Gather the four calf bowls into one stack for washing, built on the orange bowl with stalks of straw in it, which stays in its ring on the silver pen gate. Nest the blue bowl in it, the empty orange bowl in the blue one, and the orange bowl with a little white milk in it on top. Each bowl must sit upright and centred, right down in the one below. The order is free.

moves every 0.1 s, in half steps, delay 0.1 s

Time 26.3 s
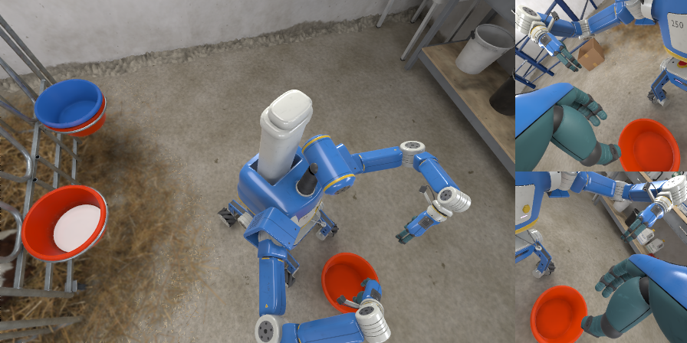C563 R604749259500600500569500572044t515517624i521576625m504576625e524750228 L657750314500600499569501572044t515483624i521424625m504424626e682740399

B503508511
B502504506
hold
hold
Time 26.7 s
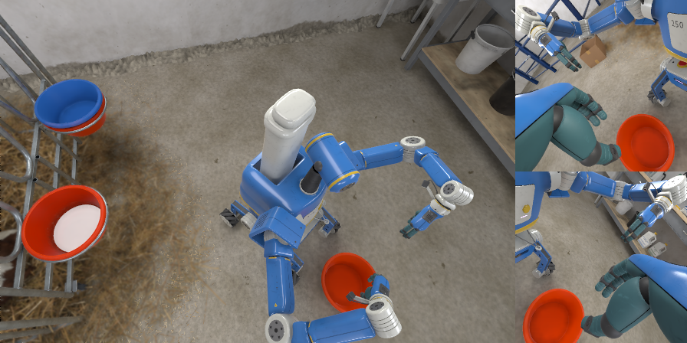C563 R610750262500600500567500574044t515517624i521576625m504576625e533750229 L661750319500600500567500574044t515483624i521424625m504424626e684740405

hold
hold
hold
R501528496 L501528496
R505562493 L505562491
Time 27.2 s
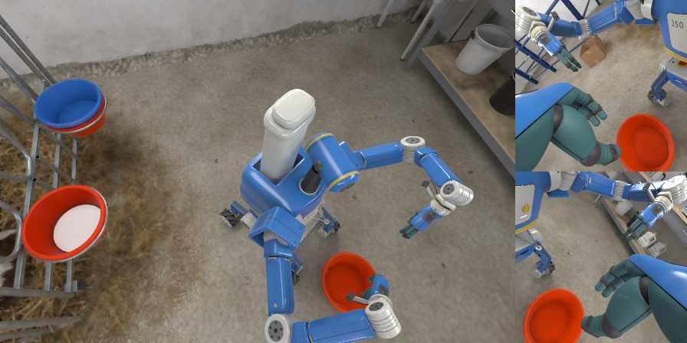C563 R610750262500600500567500574044t515517624i521576625m504576625e533750229 L661750318500600500567500574044t515483624i521424625m504424626e684740405

R508594488 L508594488
R509604486 L511604487
R509612486 L511610487e502540511
R509612486 L510612484
